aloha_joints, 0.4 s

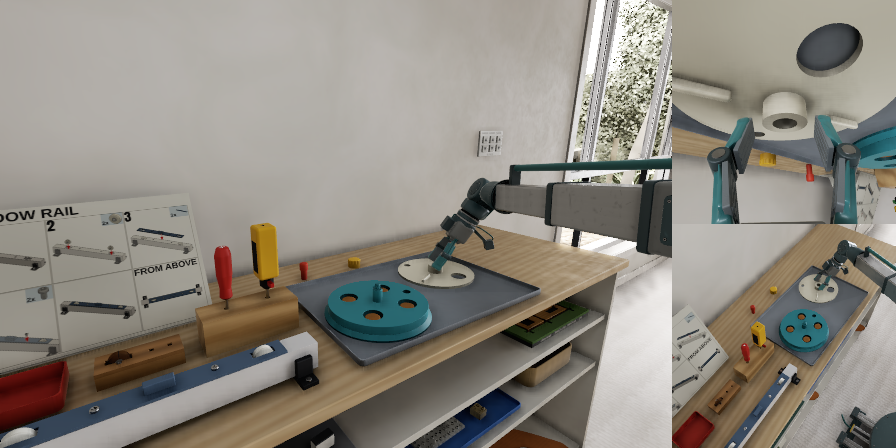R joints 27 84 171 171 32 -79 -83, 834 -272 42, 33 41 -85, -77 63 0, 58. Torso joints 631. Base. Camera 191 469 397, 82 -52 -25, -54 -84 -1
[0.476, 1.465, 0.171, 0.171, 0.556, -1.374, -1.448, 0.60, 0.631, 0.000, 0.000, 0.000]

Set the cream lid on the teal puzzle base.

[0.476, 1.452, 0.171, 0.171, 0.557, -1.363, -1.455, 0.60, 0.631, 0.000, 0.000, 0.000]
